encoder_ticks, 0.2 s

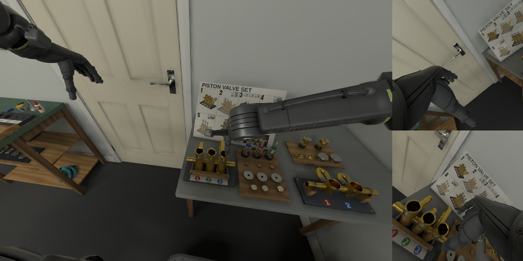R joints 121 27 -117 122 68 -67 101, 473 -43 191, 0 0 -100, 100 1 0, 47, tips 12 -3 105, 12 78 106, 6 36 62, -9 34 55, -18 32 50. L joints 168 75 -136 110 97 -81 30, 446 369 385, 0 0 -100, -100 0 0, 81, tips 13 10 103, 18 -89 104, 3 -90 105, -11 -90 102, -24 -88 86. Torso joints 696. Base. Camera 135 14 559, 72 11 -68, 15 -99 0
3423,2350,711,3438,2820,1280,3194,47,12,-3,105,12,78,106,6,36,62,-9,34,55,-18,32,50,3958,2900,505,3298,3156,1122,2394,81,13,10,103,18,-89,104,3,-90,105,-11,-90,102,-24,-88,86,696,0,0,2048

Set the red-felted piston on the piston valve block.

3429,2408,707,3437,2822,1342,3066,34,12,8,105,12,68,106,6,36,62,-9,34,55,-18,33,49,3958,2899,506,3298,3157,1123,2395,81,13,10,103,18,-89,104,3,-90,105,-11,-90,102,-24,-88,86,696,0,0,2048
